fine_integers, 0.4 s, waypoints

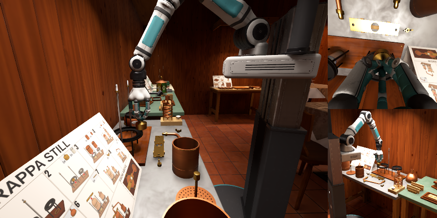R 532 230 194, 0 0 -100, 46 89 0, 5, tips 0 -10 145, 11 -3 146, 6 9 145, -6 8 145, -10 -4 145. Base. Camera 189 844 425, 33 -91 -26, -94 -34 -2
53236,22979,19414,-7509,-30484,-58,454,0,-1023,14466,1051,-344,14585,629,859,14493,-606,787,14531,-974,-371,14528,0,0,0

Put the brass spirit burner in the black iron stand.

60326,25282,18386,-7941,-30392,-6,0,0,-628,14276,27,-30,13993,116,113,13945,-31,20,13966,-144,-75,14049,3,20,-1
